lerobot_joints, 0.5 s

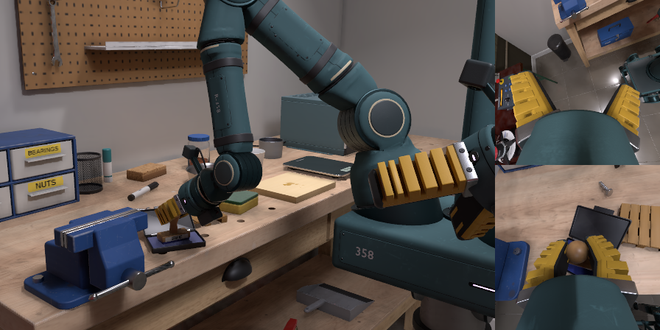R joints 38 28 5 144 -125 73 -9, 307 -480 69, 5 -82 -56, -100 -5 0, 23. L joints 2 24 0 103 37 59 35, 535 96 261, 1 -78 -63, -86 31 -41, 87. Torso joints 142. Camera 997 264 417, -76 -61 -24, -63 78 2
{"right_j1.pos": 37.9, "right_j2.pos": 28.4, "right_j3.pos": 4.8, "right_j4.pos": 144.3, "right_j5.pos": -124.5, "right_j6.pos": 73.2, "right_j7.pos": -8.5, "right_grip.pos": 27, "left_j1.pos": 2.4, "left_j2.pos": 24.2, "left_j3.pos": -0.2, "left_j4.pos": 103.4, "left_j5.pos": 37.2, "left_j6.pos": 59.1, "left_j7.pos": 35.2, "left_grip.pos": 100, "t1.pos": 142.3}

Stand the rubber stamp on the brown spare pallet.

{"right_j1.pos": 37.9, "right_j2.pos": 28.5, "right_j3.pos": 4.8, "right_j4.pos": 144.3, "right_j5.pos": -124.6, "right_j6.pos": 73.3, "right_j7.pos": -8.5, "right_grip.pos": 62, "left_j1.pos": 2.4, "left_j2.pos": 24.2, "left_j3.pos": -0.2, "left_j4.pos": 103.4, "left_j5.pos": 37.2, "left_j6.pos": 59.1, "left_j7.pos": 35.3, "left_grip.pos": 100, "t1.pos": 142.3}
